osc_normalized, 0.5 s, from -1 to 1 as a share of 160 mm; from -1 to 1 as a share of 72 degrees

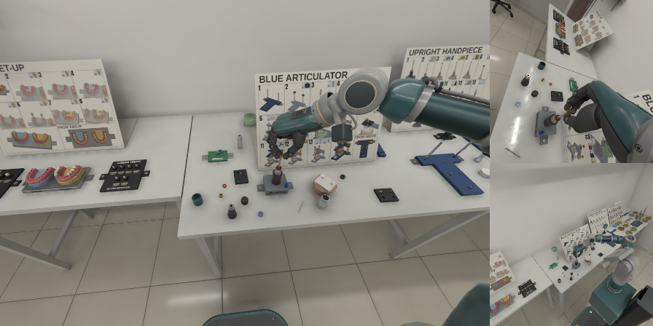R 468 -141 155, 3 4 -100, 46 89 5, 5, tips 16 37 124, 24 56 125, 6 57 126, -10 41 57, -22 42 52. Base. Head -6 49. Camera 130 -12 518, 65 -6 -75, -10 -100 0

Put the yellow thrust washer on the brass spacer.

[-0.003, 0.027, 0.205, 0.000, 0.000, 0.000, 1.00, 0.000, 0.000, 0.000, 0.000, 0.000, 0.000, 0.000, 0.000, 0.000, -0.006, 0.005, -0.005, 0.000, 0.000, 0.000, 0.000, 0.000, 0.000, 0.000, 0.000]
